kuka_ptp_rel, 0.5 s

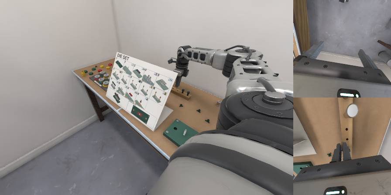R joints 75 80 -85 59 -88 81 -30, 375 -637 867, 0 -1 -100, 14 -99 1, 7. L joints 134 35 -113 86 124 -97 46, 449 187 1144, 0 0 -100, 0 100 0, 110. Torso joints 384. Base. Head -46 40. Camera 99 -61 1266, 53 -55 -64, -72 -70 0

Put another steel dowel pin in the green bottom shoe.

R: PTP_REL {A1 1.84, A2 4.38, A3 2.28, A4 16.08, A5 -2.24, A6 3.89, A7 11.89}
R: GRIP(0.0)
L: PTP_REL {A1 -0.01, A2 -0.05, A3 0.00, A4 -0.03, A5 0.01, A6 0.00, A7 0.01}
